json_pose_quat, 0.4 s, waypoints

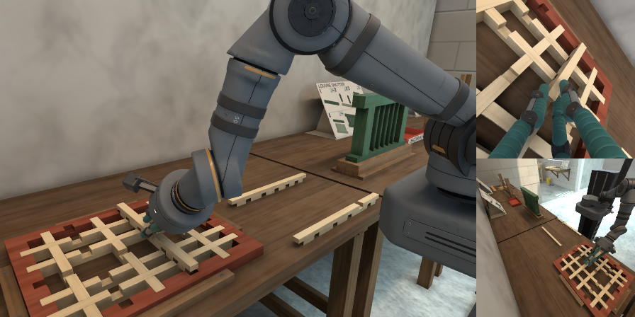R 517 410 48, 78 -2 -63, 63 0 78, 21. Base. Camera -51 684 397, 70 -64 -31, -67 -74 1
{"arm": {"position": [0.517, 0.410, 0.048], "rotation": [0.311, 0.639, 0.637, 0.299], "gripper": 0.021}, "base": [0.000, 0.000, 0.000]}

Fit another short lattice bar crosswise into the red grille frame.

{"arm": {"position": [0.517, 0.410, 0.041], "gripper": 0.009}}
